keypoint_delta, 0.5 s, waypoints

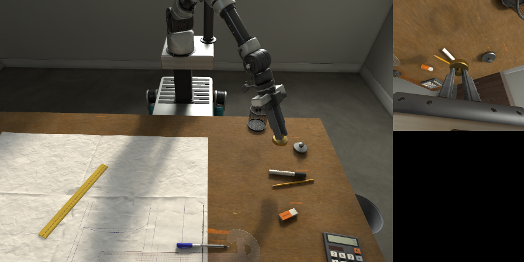R 302 666 673, 37 82 -43, 76 0 65, 20. Camera 804, 0 69 72, 100 1 0

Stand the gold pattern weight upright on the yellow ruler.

R303493463463500494441500453
